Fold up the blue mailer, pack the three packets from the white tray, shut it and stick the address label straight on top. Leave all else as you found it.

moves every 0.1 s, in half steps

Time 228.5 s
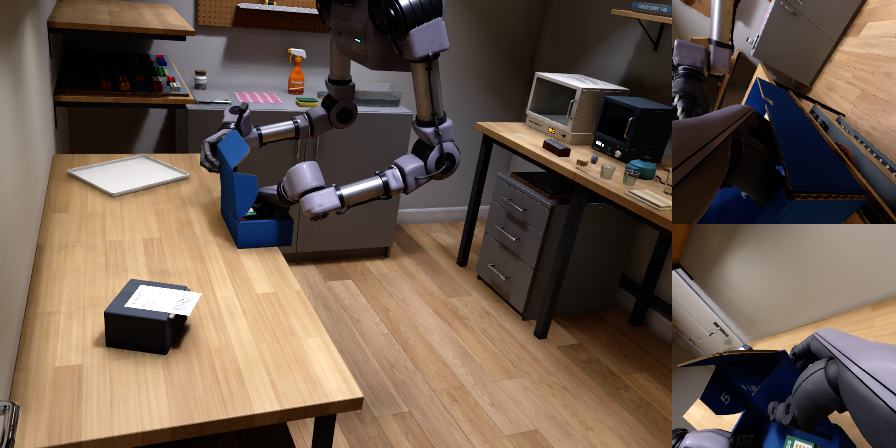C525 R443634616547537420413505451029t515526624i523570625m505570625r489540562l473538556e513610699 L471667597459591494530507405021t515471624i522435625m505436625r489460566l473462559e570607591

R500500500500506500500t501505499m500497500
R502500501500506500500t501506499i500497500m500497500
R502500501500506500500i500497500
R502502501t501506499i500496499m500498500 Lt502500500
R503502502502504501500t501507498i500495499m500497499r500501499l500501499
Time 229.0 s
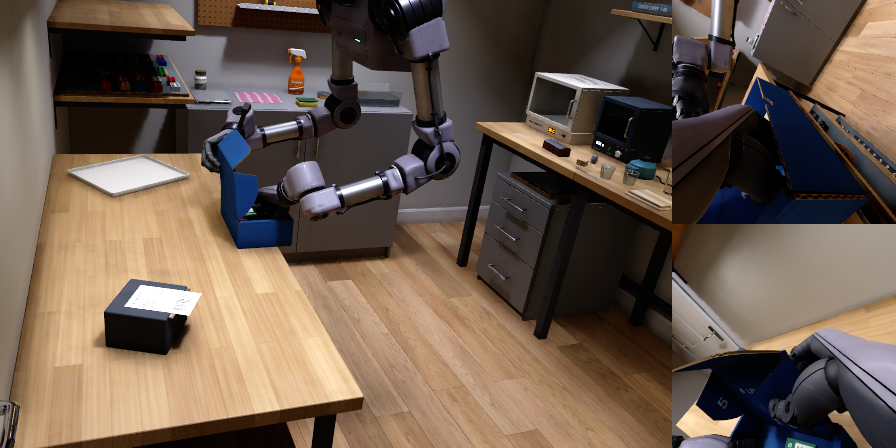C525 R443634616543537418411505456022t515530624i522567625m505566625r489540562l473538556e516610699 L471667597459591494530507405021t515471624i522435625m505436625r489460566l473462559e570607591

R503502502502504501500t501508498i500495499m500496499
R503502502500504500500t500509498i500495499
Rt500508498i500495499m500496499r500500499l500500499
R501500503t500508498i500494499m500496499 Li501490503
Rt501508498i500494499m500495499r500500499
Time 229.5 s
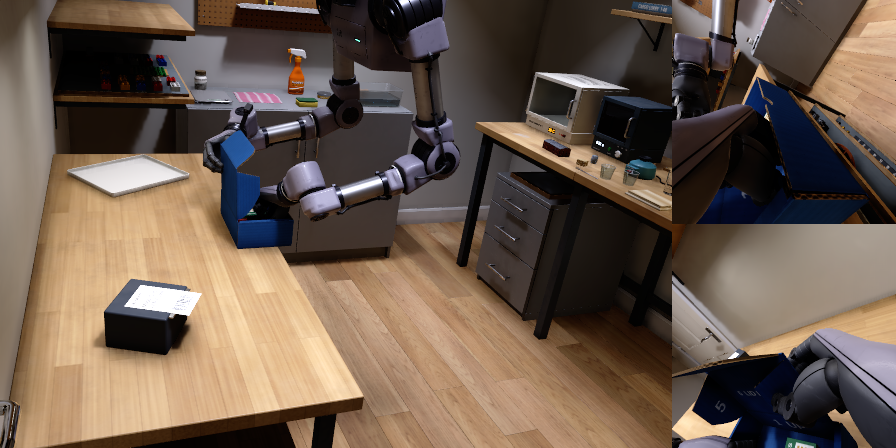C525 R444634616541537417410505458011t515537622i522562624m505562624r488541560l473539555e518610699 L471667597459591494529507405020t515471624i522436626m505436625r489460566l473462559e570607591

Rt501509498i500494499m500495499l500500499
Rt501509497i500494498m500494498r500501499 Li501490502
Rt501509497i500493498m500494498r500501498l500501499
Rt501509497i500493498m500494498l500501498 Lt500500501
Rt501510497i499493498m500493498r500500498 L503510502
Rt501512496i499493498 L505490503498498499500
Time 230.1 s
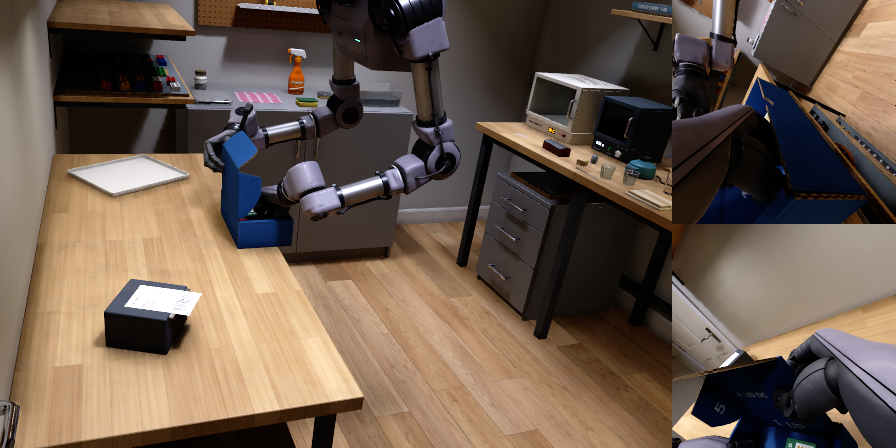C525 R443634616541537417410505458004t515540622i522559624m505559624r488542558l472539552e518610699 L471667597459591494530507405020t516470625i522435626m505436625r489460566l473462559e570607591

Ri499492498r500501499 L507462507498496499500t499500500i501491501m500501500
Rm500493497r500501499l500501499 L515426510500496500500i500501499
Rt501513495 L523406508506502502500t499497499i499510498m500502500
Ri499492497m500492497r500500499 L528406509517510504500t500495499i499511498r500500499
L523410508526516507500t500499500i500505499m500501500r500501500
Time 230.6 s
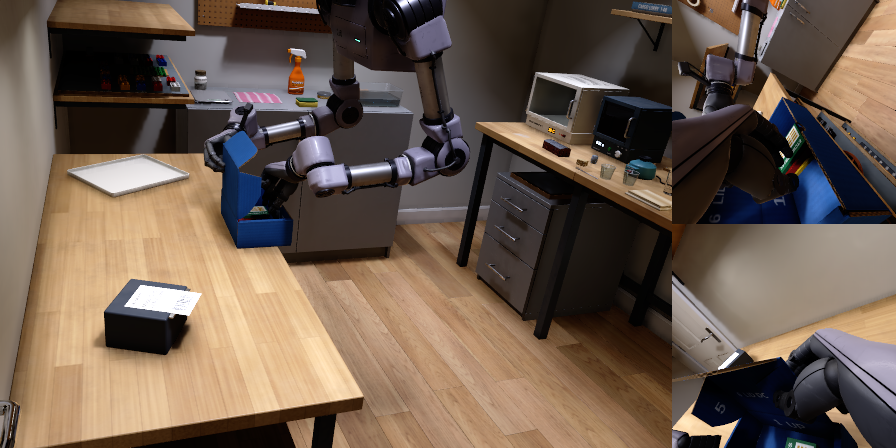C525 R443634616541537417410505458003t515540622i521558625m505558624r488543556l472540551e518610699 L475649599458591498529512405017t515468624i522436626m505437625r489460566l473462559e576604591

L521416509531518508500t500498500i500504499m500503500
R501502498499500502500 L516420508533518507500t500495498i500504499m500503499r500500499l500500499
R503502499498500503500 L508422510534518506500t500501500i500501500m500501500r500499500l500501500
R503502499498500506500 L500420514536520504500t500498500i500502500m500502500l500500501
R503500499498500506500 L492420516537520502500t500499501i500503501m500504501r500500501l500500501
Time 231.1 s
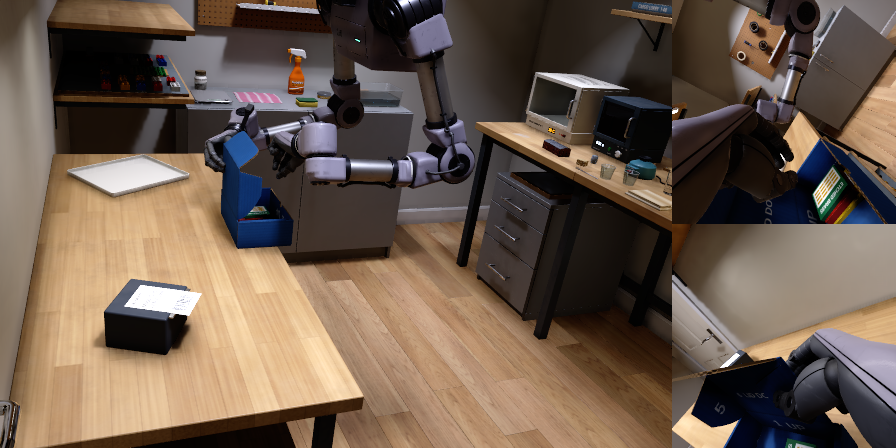C525 R444634616540537416409502458003t515540622i521558624m505558624r488543556l472540551e518610699 L478627604455584531512540409011t515466624i522440625m505440625r489460566l473463560e575606580

R503500499497500508500t502516494i499491497m500491496 L482426520535516501500t500497500i500504500
R506502499497500508500t502517493i499490496 L468432524529514502500t500496500i500505500m500505500
R504502498498500506500t501514495i499492497m500492496 L450442529523512501500t500496500i499506500m500506500
R503500499498500503500t501514495i499491497 L428454534521508501500t500496500
R500500500499500502500t501516494 L419470533516506501500t500496500i500504499
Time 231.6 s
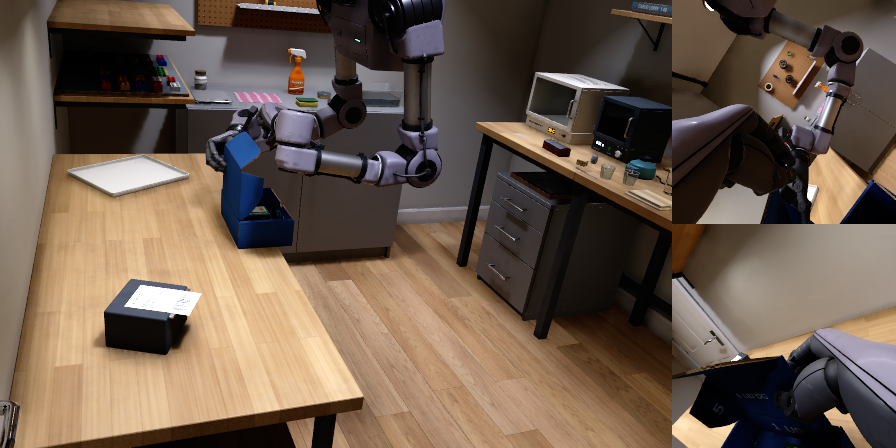C525 R444634616538538415409496458003t515540623i521558625m505557624r488543556l472540551e520610698 L468611611459573556501561421000t515460624i521447626m505448626r489460566l473463560e556611586

Rt501514495 L434494521509504501500t500498499i500503499m500502499
R500502500 L457516508t501490497i499507498m500506497r500500498l500500498
R503502499499498502500 L482532502t501491497i499506498m500505497r500500497l500500497
R506502502498498503500t501515494i499489495m500491495 L498542503499498502500t501491497i499508497m500505497r500500497
R512502503497496508500t501516493i499485494m500489494 L514546507498498506500t500492497i499510497m500506498r500500497l500500497
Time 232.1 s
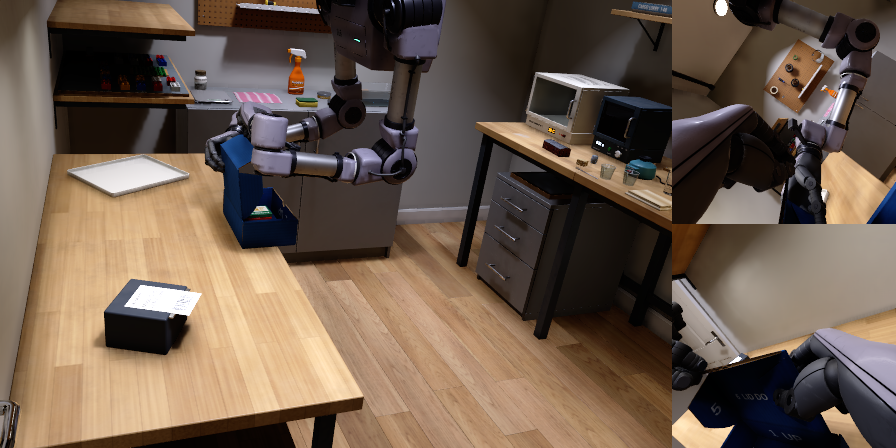C525 R444635616537538415410494457002t515542622i522561625m505558624r488543556l472540551e520610698 L458614615460570559499565424000t516455623i521447626m505451624r489460564l473463557e546612590

R517502504496494514500t501518492i499482493m500487494 L527544510497498508500t500498499i499507498m500503499r500500497
R520502506493492522500 L528544511497500505500r500499498l500499499
R522506507493490526500m500488494 L528544509497500505500r500499500
R524508506492490531500t500518492 L526540507497500505500t499494499
R526512507491488535500 L526538507497498505500t499495499m500503499r500500501
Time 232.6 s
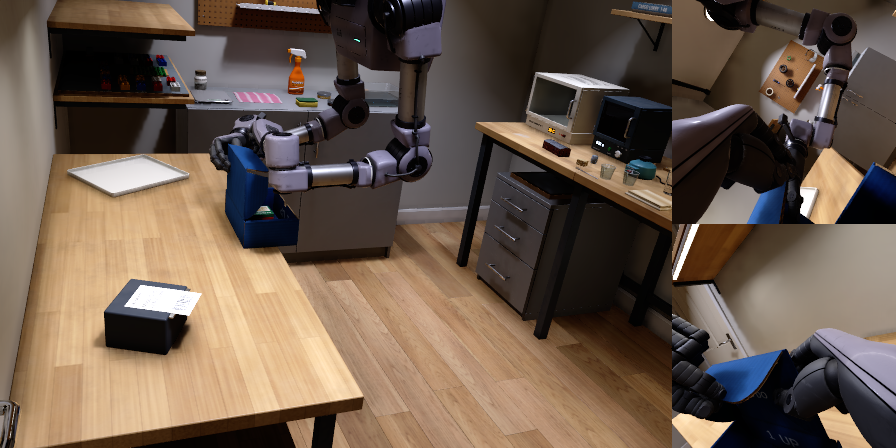C525 R448635617535540415415475453002t516542622i522561625m505557624r488543556l472540551e523609697 L465624617456569558496563423000t516457624i521448626m505451625r489459561l473462556e555610593

R529514507491488535500 L523536508497498505500m500502499
R527518506493488533500 L521534509497498505500t500494498i499506498m500504499l500500501
R527522506495488533500 L520532506497498505500
R526524505497490534500t498518492 L520532506496496507500m500503499
R526526505496490536500t502521489i499484494m500490495 L517534506496496507500
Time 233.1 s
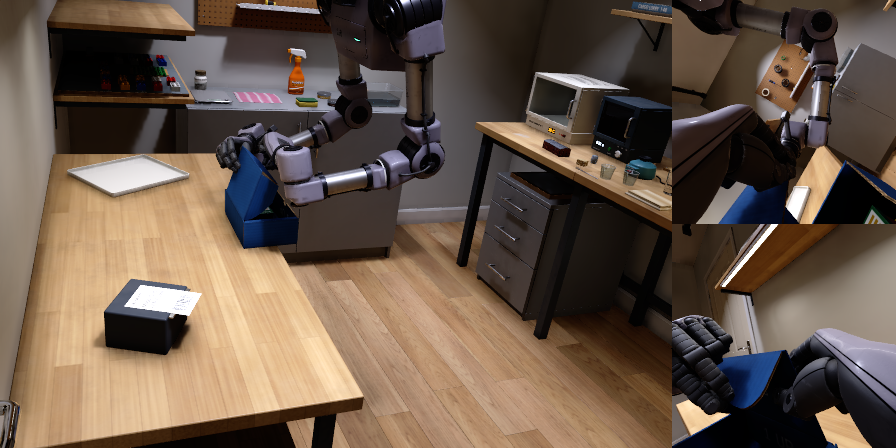C525 R453637619529544415432447449002t517542622i522561625m505557624r488543556l472540551e524609696 L471632619452568556494561421000t516458624i521449626m505451625r489459562l473462556e562608596

R526528505497490534500 L516534505496496507500
R524530504499490535500 L516536501496496507500
R522528503499490535500 L518538498496496507500
R521528501499490535500 L520544494496496507500
R518524502499492535500t502523489i499487496 L522544493496496507500
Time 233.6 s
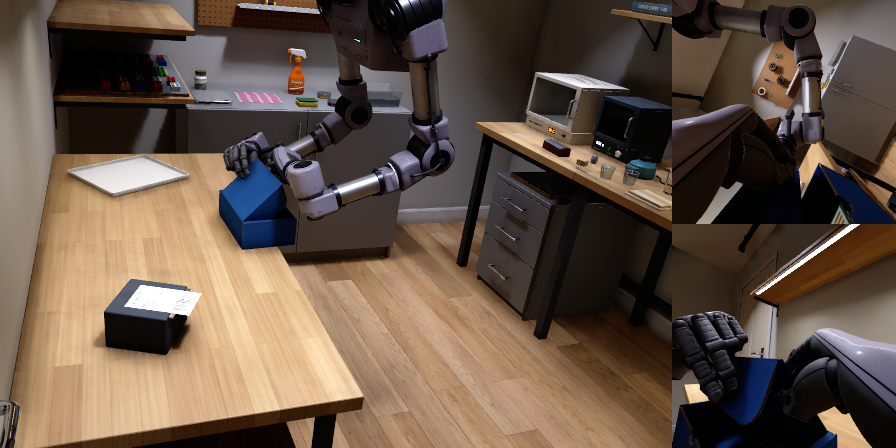C525 R457642621521549415456427447003t517541623i522560625m505558624r488543556l472540551e524609696 L475642620447566553493559419000t515458624i521449626m505451626r489459562l473462557e568606596

R517524504499494535500 L520542491496496507500
R515524503499494535500 L517538492497496505500
R513526502499492538500 L512530496497498505500
R509524501500494533500 L506522499497498505500t500499499i500501499m500500499r500500501
R497518498500496522500 L493512496r500501502l500501501
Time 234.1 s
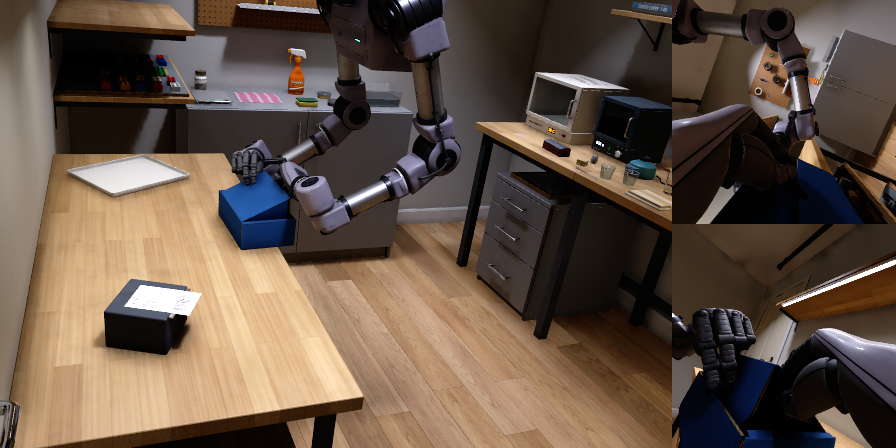C525 R460647622509551415483416448004t516540623i522559625m505558624r488543556l472540551e523610695 L479650619443565551491557418000t515459624i521449626m505451625r489459562l473462557e571606595

R484510492 L480504490t500498499
R470506488 L467500485t501490497i500504498m500504498
R470504488 L465500484t502487496i500506498m500506497r500499499l500499499
R483504494t503525488i499488496 L478500490i500505498r500499498l500499498
R496504499503500502500 Lt502490497i500504498m500504498r500499498
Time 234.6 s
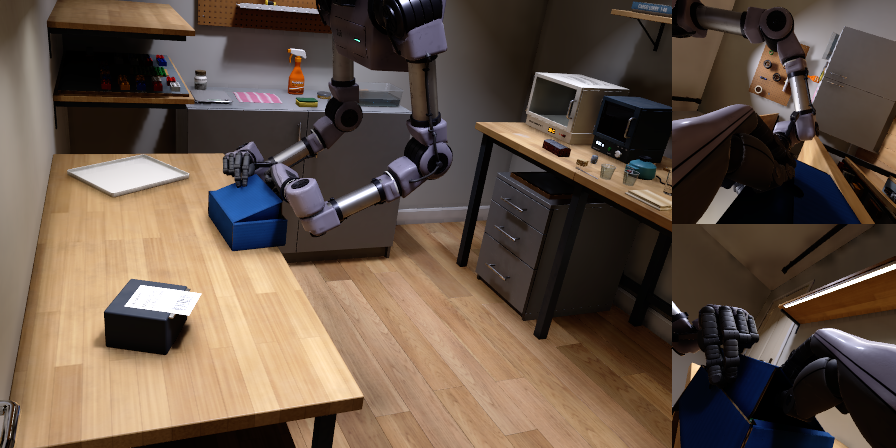C525 R454648619508551414487415448004t516540623i522559625m505558624r488543556l472540551e517611692 L473651617442564550491556418000t514458624i521450625m505450625r489459563l473462556e566608593

Lt502490497r500500498
Lt502492497i500503498m500503498r500500499
R502504501 Lt502493497
Lt502492497r500500501
Lt502485495i499507497m500507497r500500501
Lt502488496i500505498m500505497r500500497l500500498
Lt501497499i500500499m500502499r500500497
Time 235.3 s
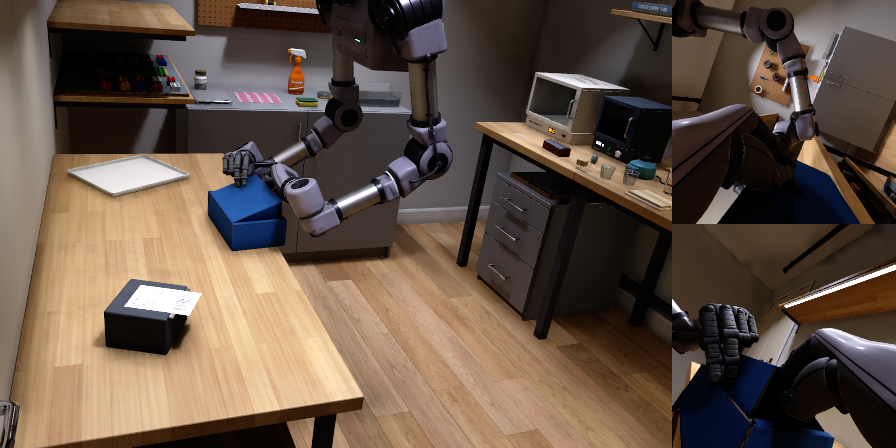C525 R454648619507551415488415448004t516540623i522559625m505558624r488543556l472540551e517611692 L473651617442565550491556418000t514458624i521451625m505450625r489459561l473462555e566608593

Lt501499499i500498500m500501499r500499498l500499499
Lr500500502l500500501
Rt504526487 Lt501492498i500502499m500503499l500500502
L503486495t503480492i499508496m500509495
L513460492498496496500t504472487i499513494m500513493r500500498l500500499
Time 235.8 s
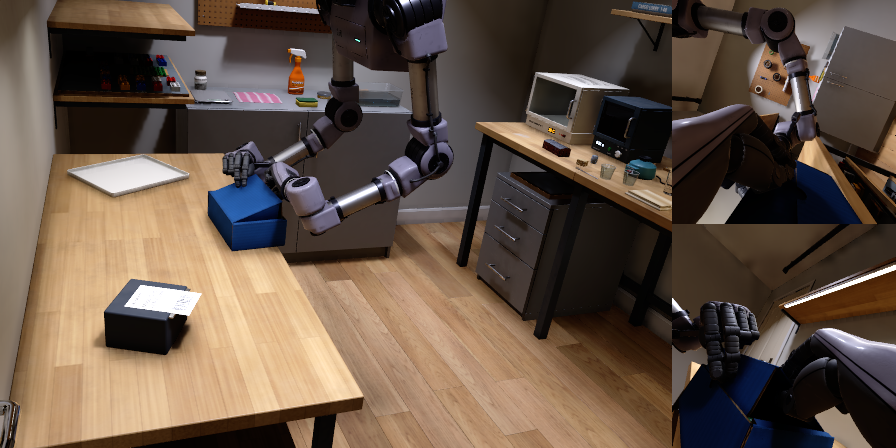C525 R454648619507551414488415448004t517540623i522559625m505558624r488543556l472540551e517611692 L473649617442565550492556418000t513458624i521452625m505451625r489459561l473461555e566608593

L512440486499492487500t504479491i499509496m500509495l500500498
L500434478498488477500t505478491i499509496m500509495r500499498
Rt503523489i499490496m500490495 L478448471495484471500i499510495r500499498l500499498
Rt503521490i499491497m500491496 L462472463495482468500t505473487i499515493m500512493r500499498
R501502503t501512496i500495499m500495498 L454494461495482471500t504475488i499514493m500511493l500499498
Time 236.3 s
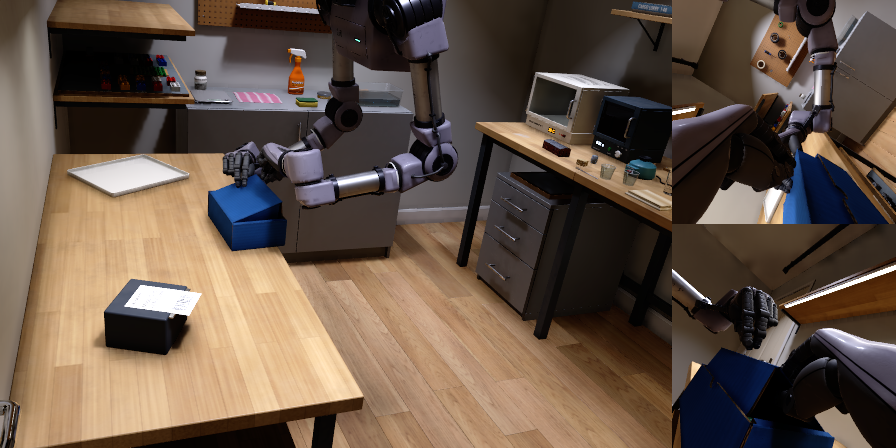C525 R454648619507551415488415448004t517540623i522560625m505558624r488543556l472540551e517611692 L469637609453579540515552416000t514456623i521450625m505451625r488458557l472460552e568608590

R499500504t500501500i500499500m500499500 L455506463497486479500t503481491i499511495m500508495r500499498
R497498508t500499500i500501500m500501500 L463518469497492486500t502488495i499507497m500505497r500499498l500499498
R495498511 L474528471498496492500t502495498i500503499m500502499r500499498l500499498
R491498521t500501500i500499500 L484530477499496494500t501500499i500501500m500499500
R483496537t500502499i500499500 L489524483r500501501l500501501
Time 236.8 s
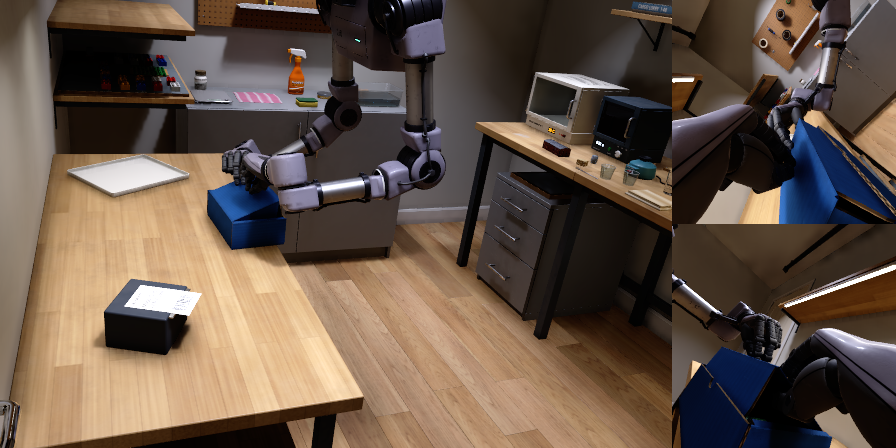C525 R453648623507552415488416447009t516536624i522562626m505559624r488543556l472540551e516611695 L462643601459584536526548416000t514458623i521448626m505449625r488456555l472459550e560611582

R478492552t500499499i500502499m500503500 L493516493501498498500r500502503l500501503
R476486563t500497499i500503499m500504500 L497508498m500501500r500502504l500501504
R483476566t500499499i500502500m500502500 Lt501490497i499507497m500506498r500501504l500501503
R494470556t500494500i500504500m500505500r500499503l500499502 Lt503480491i499513494m500511494r500500502
R504472538t499494501m500504501r500499505l500499504 Lt504474487i499516492m500513492r500499499l500500499
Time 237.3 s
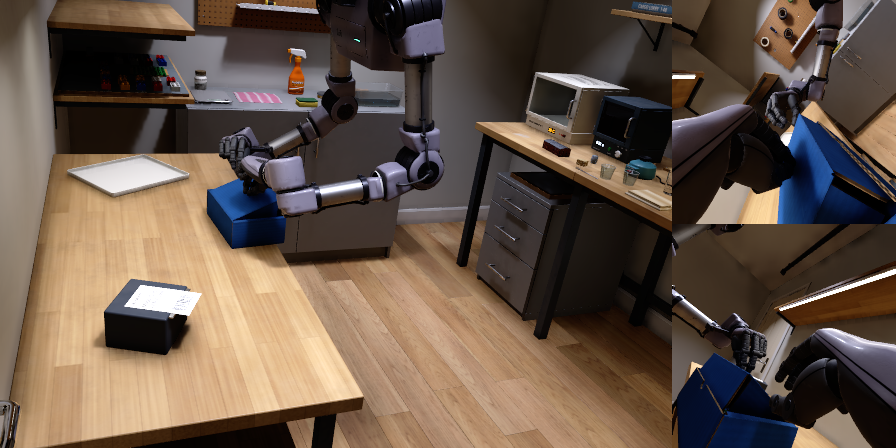C525 R449642638507553415488416447018t516532623i522566625m505565624r488542557l472540552e514608707 L461644601459584537526549417000t514455622i521448626m505450625r488459560l473461554e559611581

Rt499494501i500501500m500503501r500499505l500499504 Lr500499498l500499498
R502496504r500499505l500499504 Lt504477488r500499497
Rr500499505l500499504 Lm500512493l500499498
Rr500499504l500499504 Lt505477489i499517493m500513493
Rl500499502
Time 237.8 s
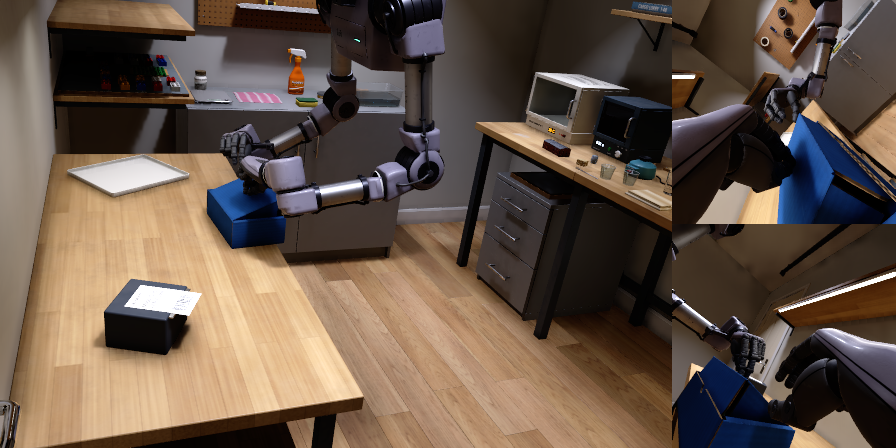C525 R449641639507552415488416447023t515528624i522566625m505566625r489540565l473538559e515607710 L461644600459584537526549417000t514453622i521448626m505451625r488457556l472460551e559611581

R509502497502498504500t500497500i500503500m500503500
R528502490510494514500 Lt503483492i499513495m500509495r500499498l500499498
R547504483517492521500t500497500i500503500m500503500 L502504501t502492496i499508497m500504497
R561504480520490528500t500496500i500503500m500503500 L503506502t501501500i500503499m500500499r500499498
R565504478521490530500i500503500m500503500 L505512503498498499500t500502500i500502499m500499500r500500501l500501501
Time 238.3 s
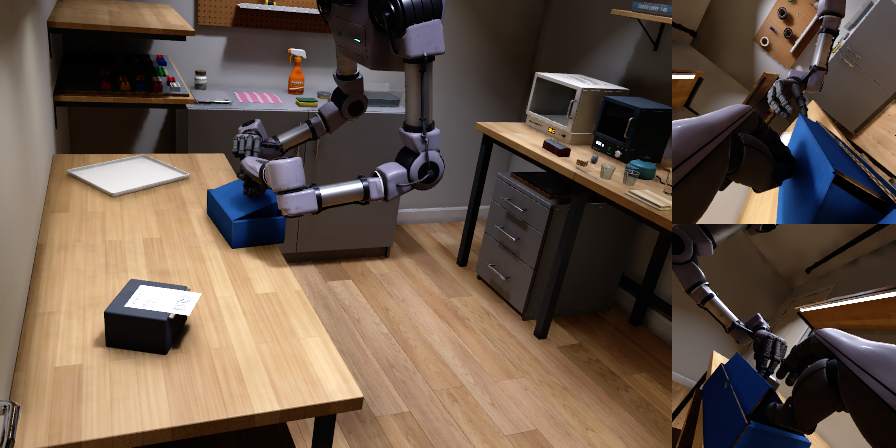C525 R459642636503563423505423437032t515523624i523570625m505571625r489540566l473538559e521606711 L461645600459584536527549417000t514455623i521447626m505449625r488456554l472459549e559611581

R563506477523490531500t500496500i500504500m500504500 L507520504498496499500t501497498i500504498m500502499r500502503l500502503
R561510476524490530500 L508526505t502486494i499511496m500508496r500502504l500502504
R559512476524488530500t500495500i500505500m500504500 L507528504t504476488i499516493m500513492r500501502l500501502
R554520473523488531500t500497500i500502500m500502500 L505526503t504476488i499516493m500513492r500499500
R543530471523488531500t500495500i500505500m500505500 L503524502r500499499l500499499
